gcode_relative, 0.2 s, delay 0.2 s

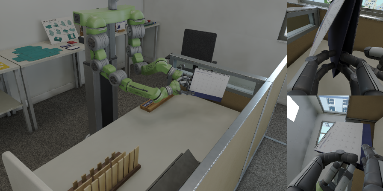R 671 55 284, 44 88 18, 22 9 -97, 29, tips 18 29 102, 18 74 147, -18 78 145, -18 -16 147. L 659 117 240, 86 28 -42, 34 -94 8, 0, tips 19 7 146, 18 -3 144, -18 -6 144, -18 5 146. Base. Camera 1270 -1231 939, -53 70 -48, 78 62 4

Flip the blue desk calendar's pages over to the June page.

T1 G91 G1 X1.1 Y1.6 Z7.2 A0.0 B0.0 C0.0 S29.6
